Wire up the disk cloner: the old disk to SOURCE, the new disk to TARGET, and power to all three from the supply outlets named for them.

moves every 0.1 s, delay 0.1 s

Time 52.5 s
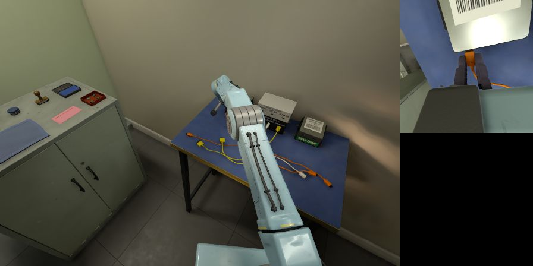C546 R537659451524589538584500446014e535596353

hold
hold
R504500504
R505500505
R507500507502499498500
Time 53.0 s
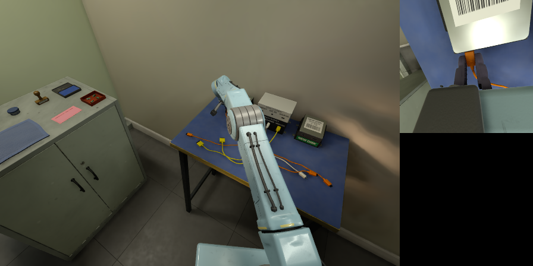C546 R537659451524589538584500446014e535597353

R508500507
R507500507503500498500
R507500507
hold
hold
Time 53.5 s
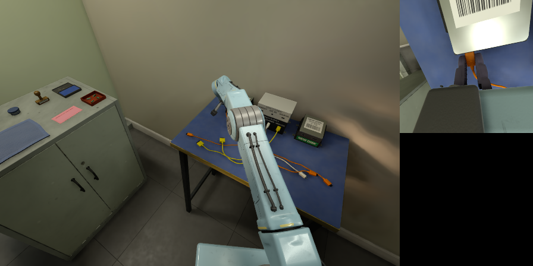C546 R537659452525589539584500446014e535597353

R504500504501500500500
R501499502499500501500
R500499500
R499499499500500500500
hold
hold
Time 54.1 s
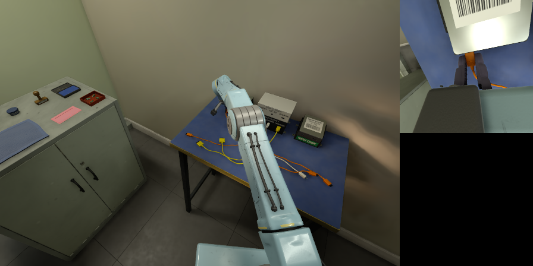C546 R536659451524589538584501446014e535596352

hold
R499500499499500500510
R499500499499500500507
hold
hold
R500500500
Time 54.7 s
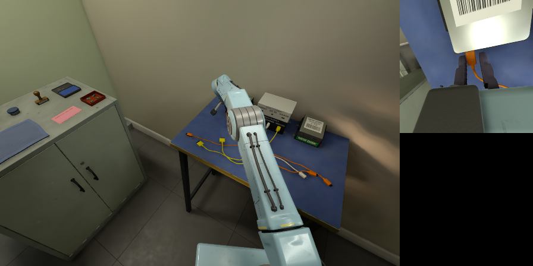C546 R536659451524590537584500446021e535597353

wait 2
R498496498
R497492495500501500500
R501488487500504500500
R508489479500509500503e500465488
R521493471500515500500
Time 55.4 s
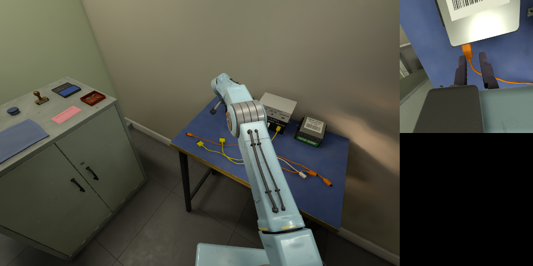C546 R537655445526590536580500440022e534587349

R532499465499520500504
R537501462499522500500
R537501462500522500500
R537501462499523500500
R537501462499523501500
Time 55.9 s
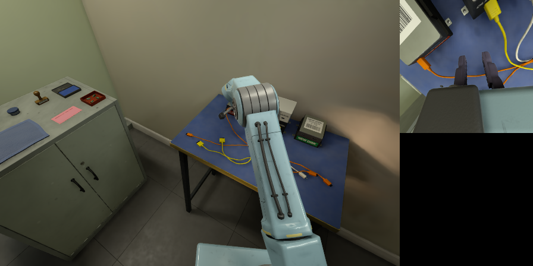C546 R555655427536590524554501416026e535573343

R536501462499523501500
R536502462499523500503
R536502463499522500500
R537501462500523500500
R536501462500523500500
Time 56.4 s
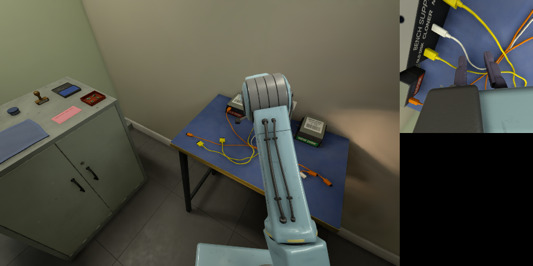C546 R577656404542591504508501400029e539563338

R535502462499522501500
R536502462499522501500
R536501461500523501500e518492495
R535501462500523500500e520493495
R535501462500523500500e519495497
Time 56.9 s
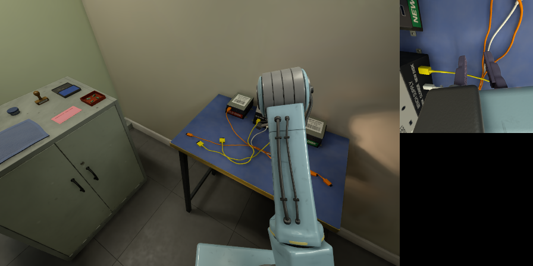C546 R597657384539591486466500406029e548559335

R534502462500523501500
R535501462500523501500
R535501463500522500500
R534502463500522500500
R534501463500522501500
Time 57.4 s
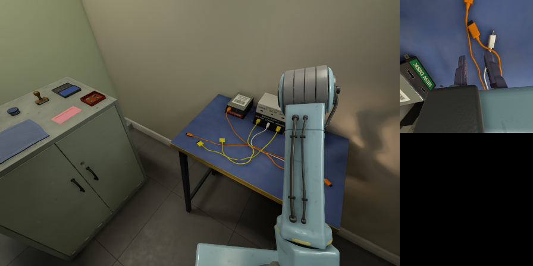C546 R617658363528592472429500429029e559558334

R533502464500522501500
R528505470500518500500
R520509478500513500500
R512511487500508500500
R505510495500503500500
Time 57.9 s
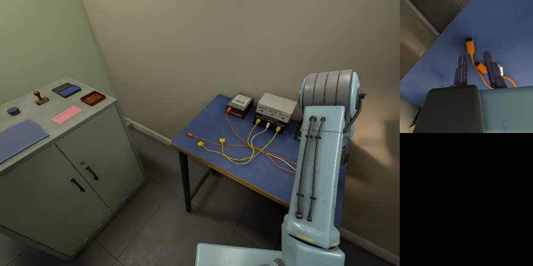C546 R630661349518592465411500453029e570560334

R500506500
hold
hold
hold
R500503500
R501507499500501500496
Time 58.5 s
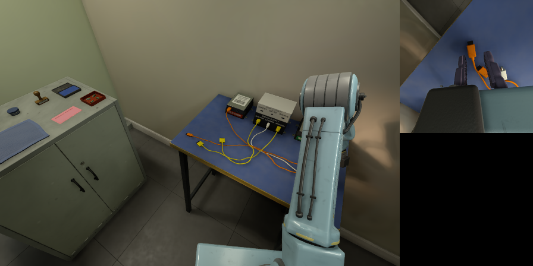C546 R630663349518592465411500454029e571561335

R501512498
R501515498500501500500
R500513499
R500509500
R500505500
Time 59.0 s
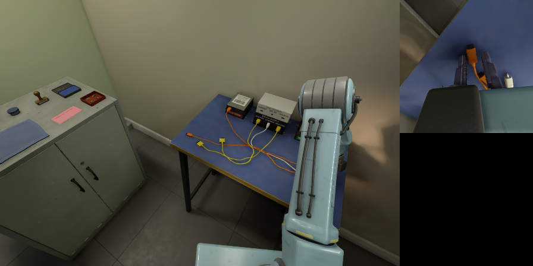C546 R631670348518592465411500455025e572565337

hold
hold
R499500500500500500475
hold
hold
hold
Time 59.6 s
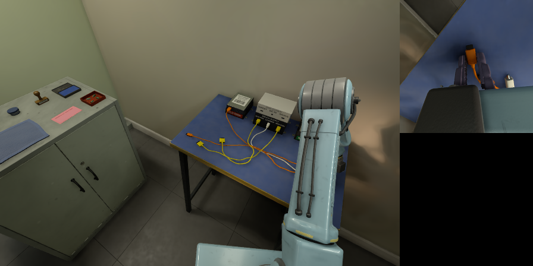C546 R631670348518592465411500455015e572566337

hold
hold
hold
hold
R500495500
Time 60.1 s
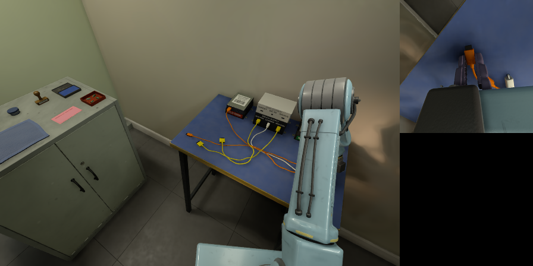C546 R630670348517592465411500455014e572566337

R500490501
R497482505500496500500
R494477510500490500500
R490480516500483500500e488484490
R486487521500477500500
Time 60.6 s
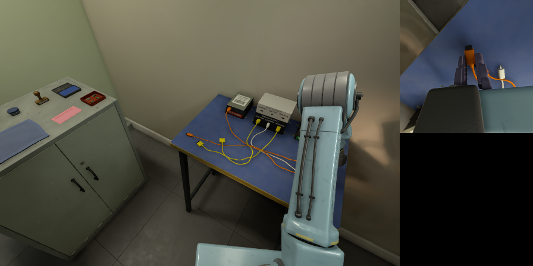C546 R628661352522592468418500442014e568559333

R484490525500475500500
R483490526500474500500
R484490526500474500500
R484490525500474500500
R483490525501474500500
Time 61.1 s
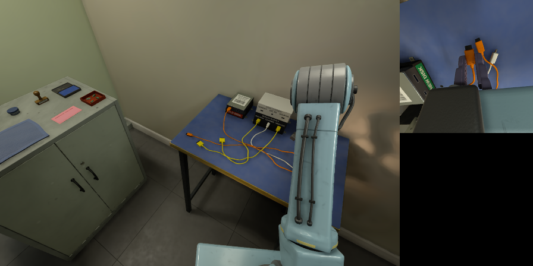C546 R619655366535592482455500411014e561554330

R482490526501474500500
R483490526500474500500
R483490526500474500500
R482490526500474500500
R482490526500474500500
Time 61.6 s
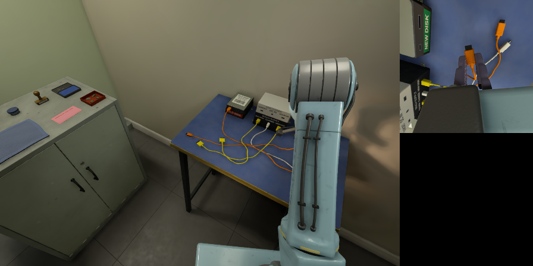C546 R610650378539592500499500400014e558550327

R482490526500475500500
R483490525500475500500
R483490525500475501500
R482490525501474501500
R481490525501474500500
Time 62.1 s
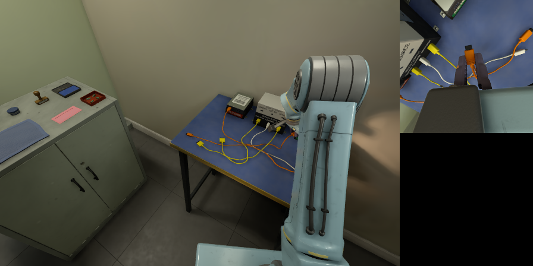C546 R599644394533592520551500414014e560547324

R481490525500474500500
R482491525500475500500
R483494525500476500500
R490505522500482501500
R499517518500490501500
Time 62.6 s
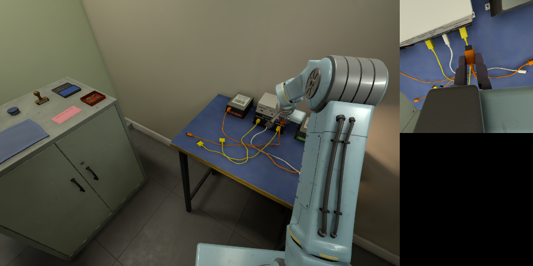C546 R590640406523592532582499442014e565547323

R504517513
R503509508
R503503504
hold
hold
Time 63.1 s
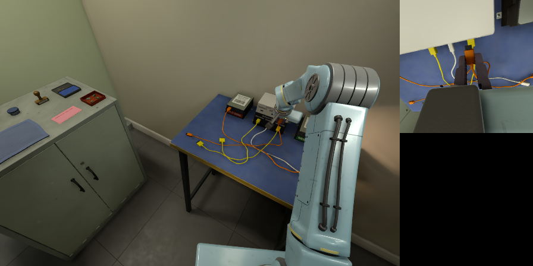C546 R591646411521592533585500447014e569553328

hold
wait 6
R502500502501500500500
R505499503
R506500504e506502501
R504500504500500499500e505503502
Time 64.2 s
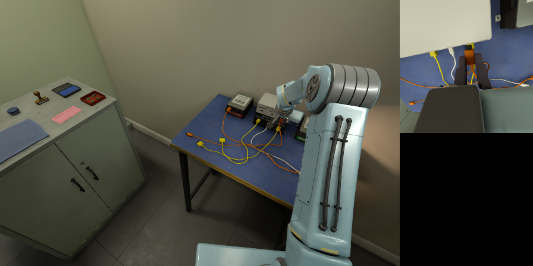C546 R593646412521592534585500447014e570554329

R503500505501500499500
R503500504
R505500502
R506500503501500499500
R504500505
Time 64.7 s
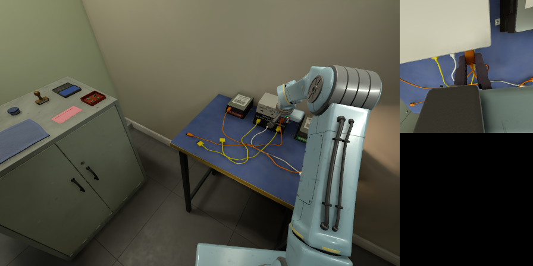C546 R593646414521592534585500447014e572555329

R502500507502500498500
R504500507
R505500504
hold
hold
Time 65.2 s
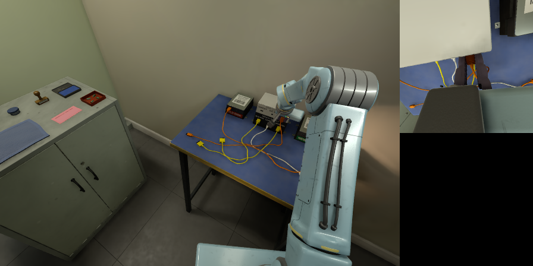C546 R594646415522591535585500447014e571556330

R505500504
R506500505
R507500507502500499500
R508500508504500498500
R509500509
hold
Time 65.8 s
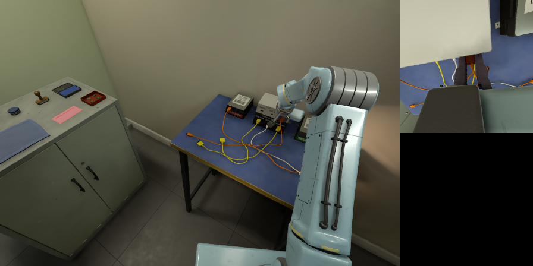C546 R594646415522591535585500447014e572556331

hold
R505500505501500499500
R502500501500500500500
R501500500500500500500
R500500499
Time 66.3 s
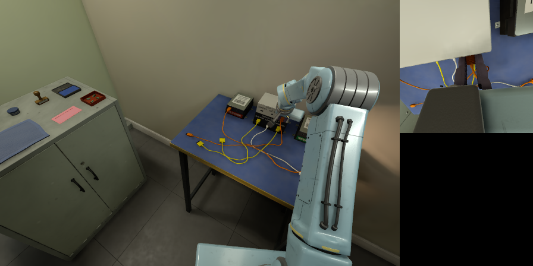C546 R594646415521591534585500447014e571556330

R500500499499500500500
hold
hold
R500500499500501500510
R500500498500501500507
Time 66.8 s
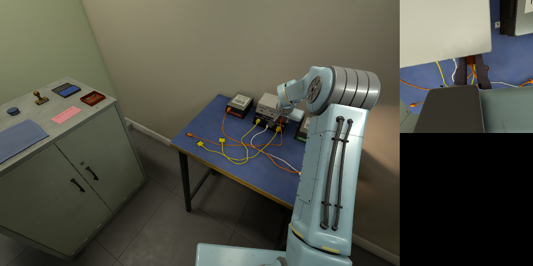C546 R594646415521592534585500447014e571556330

R500500499500500500500
R500500499
hold
hold
hold
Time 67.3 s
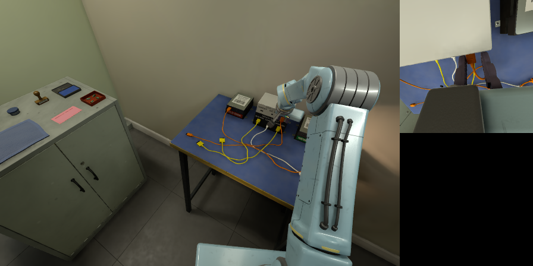C546 R594646414521592534585500447024e571555330

hold
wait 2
R499496498
R497492494500501500503
R498488486499505500500
R501487479499510501505
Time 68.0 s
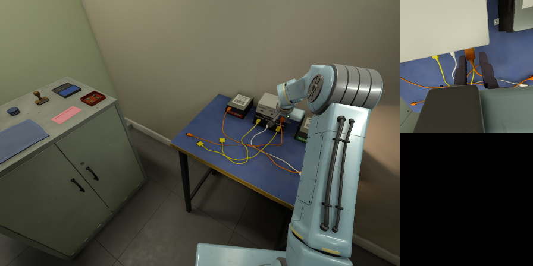C546 R593644412522592533584500445024e570554328

R507491473499517501500
R513498469498523502500
R516503467497526502500
R517505466497526502500
R516507466498526503500
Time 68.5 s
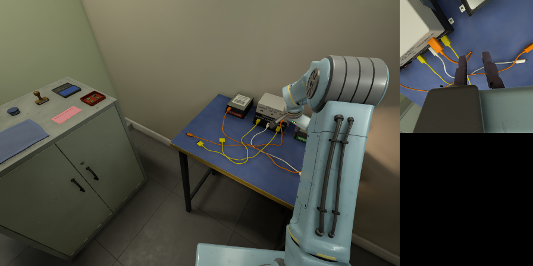C546 R600642394530594518553500415026e564547323

R517509466499525503503
R517511466499525503500
R516511466499526503500
R515513467499526503500
R515516466499526503500
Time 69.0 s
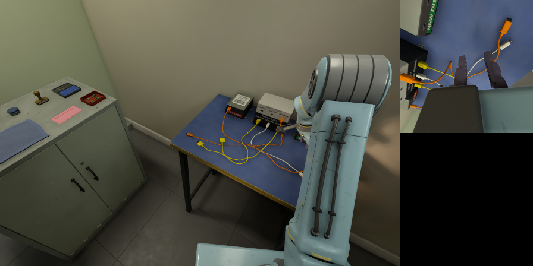C546 R609648376529596502505501400029e565546322

R515518467499525503500
R515520468500524503500
R513521473501520502500
R509521480500515501500
R505518489500509501500
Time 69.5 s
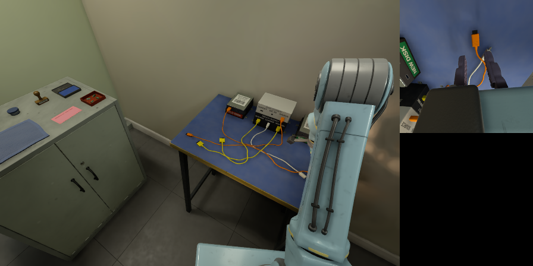C546 R617659360523597492465500406029e569549324

R502513496
R500506499
hold
hold
hold
R501503500500500500497
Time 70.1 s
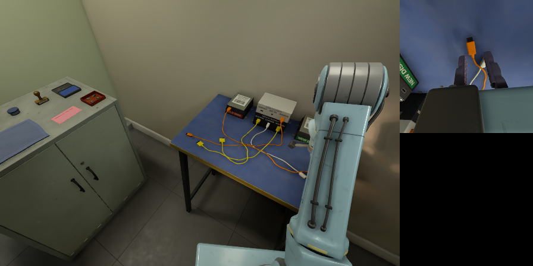C546 R617663359522597491463500407029e570551326

R502507499500500500495
R503512499500499500500e508506503
R503515499
R503513499
R500508500
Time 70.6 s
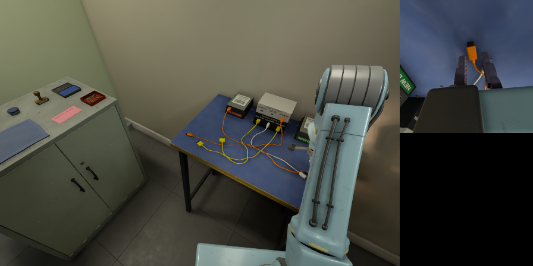C546 R618668359523597491463500407024e573554328

R499505500
R500503500
hold
R500500500500500500475
hold
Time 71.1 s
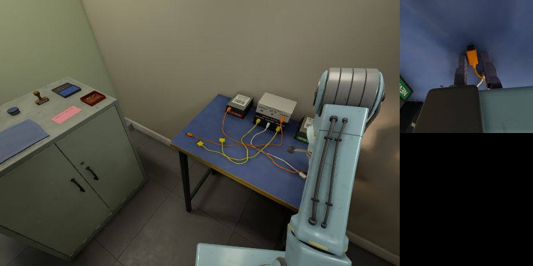C546 R618670359523597491463500407024e573555329

hold
hold
hold
hold
hold
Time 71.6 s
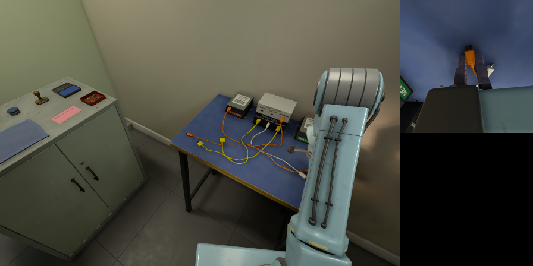C546 R618670359523597491463500407014e573555329

hold
R500495500
R500488501500499500500
R499481504500494500500
R499477509500488500500
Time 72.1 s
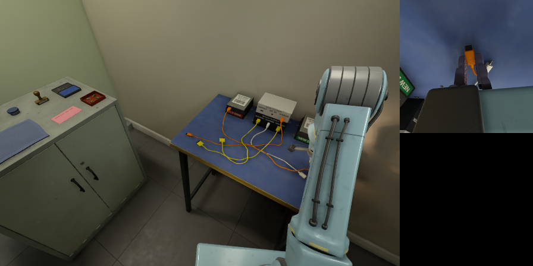C546 R618667359523597492465500406014e573553327

R498479515500482499500
R497485520499477498500
R496491522499474498500
R497492523500473498500
R497494522501473499500
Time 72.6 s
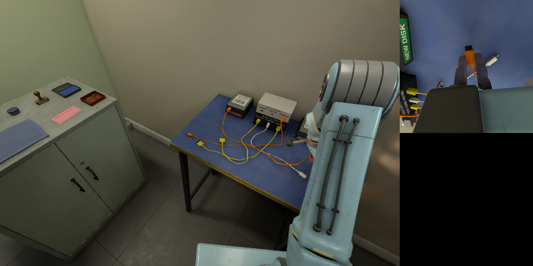C546 R616657370527596502510499401014e572549323

R496495522501473499500
R496496522501474498500
R495496523501474498500
R495496522501474499500
R496495522501473499500
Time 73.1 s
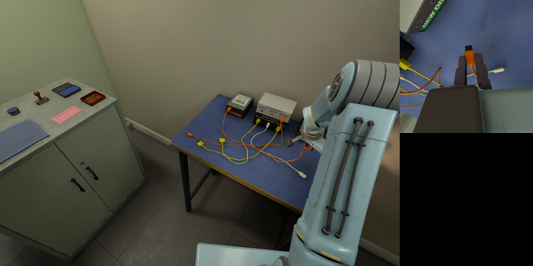C546 R614655381525595516553500415014e576549321

R496494522502474499500
R496496522502475499500
R500507520501481500500
R503518517500489500500
R505517514
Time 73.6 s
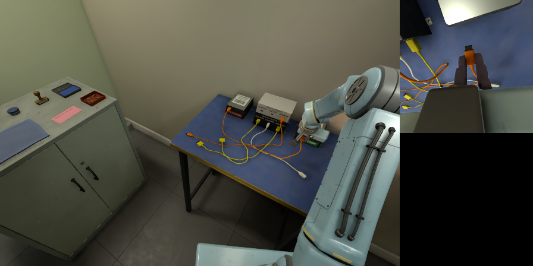C546 R613656393518595527584500445014e585552320

R505509510501499500500
R503503504
R501501501
hold
hold
hold
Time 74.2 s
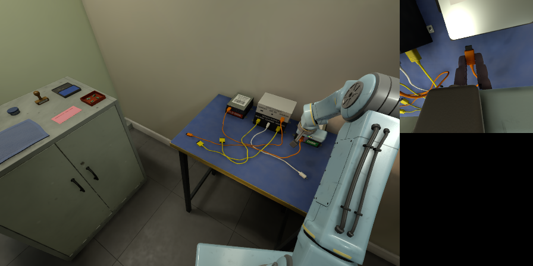C546 R614659396517595528585500447014e588557324

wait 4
R502500502
R504500504500499500500
R504500505
R504500505
R503500505
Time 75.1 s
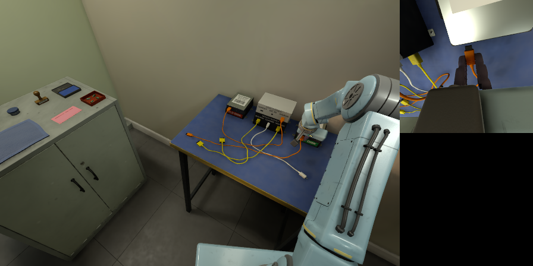C546 R616659398517595528585500448014e590558324

R503500504
R504499502
R505499501501500500500
R502500503502500499500
R499500505
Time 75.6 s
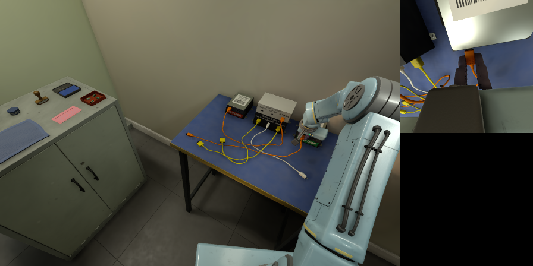C546 R617660399516594528585501448014e591559325

R501500506
R504499505
hold
R504500504
R503500503
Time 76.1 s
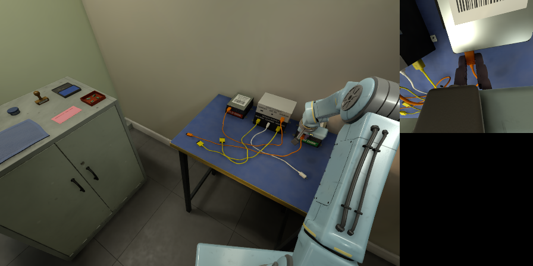C546 R617660400517594528585501448014e591560325

hold
hold
R503500503501500499500
R504500505
R505500507502500499500
R506500508503500498500
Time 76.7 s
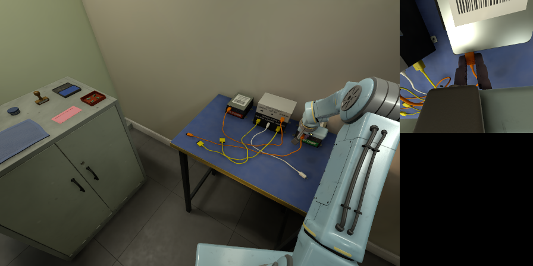C546 R618660401517594528585500448014e591560326

hold
hold
hold
R504499505501499499500
R501499502500499500500e505500497
R500499501500500500500
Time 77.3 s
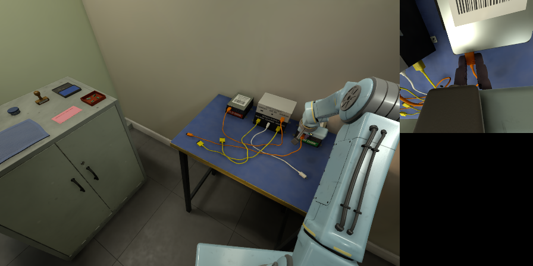C546 R618660400517595528585500448014e591560325

R500499500500500500500
R499499499
hold
hold
R499499499500500500510
R499499499500500500507
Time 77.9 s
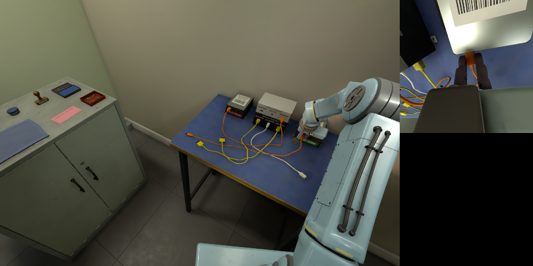C546 R617660400517595528585500448014e591560325

hold
hold
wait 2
R499497498
R496492496499500500503
R489485494500499500500
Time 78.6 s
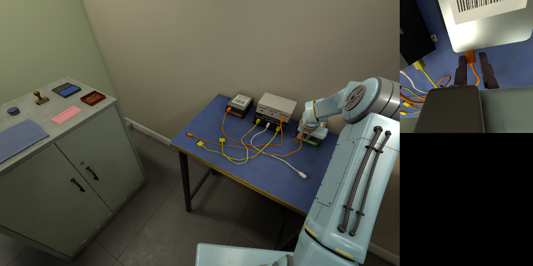C546 R617658399517595528585500448021e591558324

R481478494500498500507
R472474497500496500500
R464472501501495500505
R459473502501494500500
R455476503501493499503
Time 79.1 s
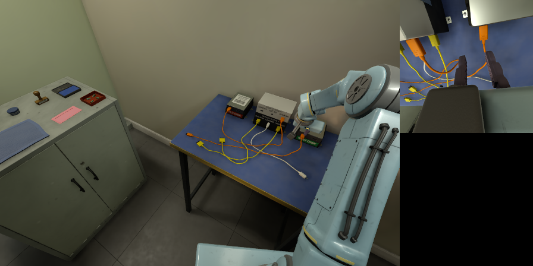C546 R605647397515594529588500452035e583550319

R453484503501493499500
R452492503501493500500
R451501503501493500500
R450509503500492500500
R450514503501492500500
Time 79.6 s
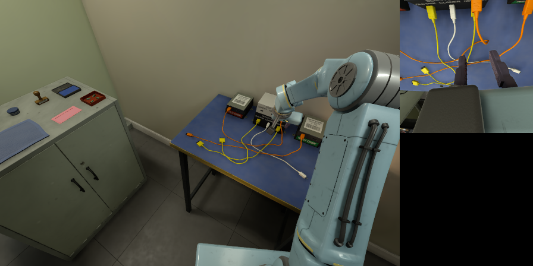C546 R579640399512594533593500464038e570543317

R453516502501493499500
R453516502501493499500
R452516503501493500500
R452516503501493500500
R451516502501493500500e474509511
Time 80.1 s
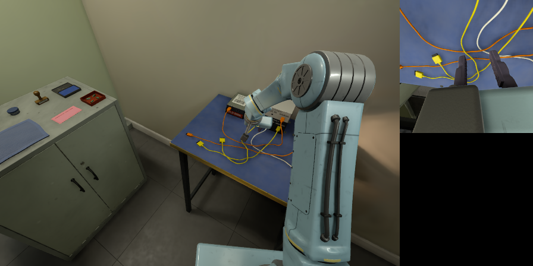C546 R552648400508593536598500478038e555545322

R453516502501493500500
R455516502501493500500
R462517502501494500500
R473517502501496500500
R485515501
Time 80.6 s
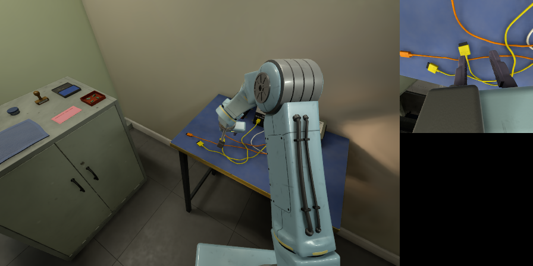C546 R526658401503592539600500491038e538552329

R495511500
R500506500
hold
hold
hold
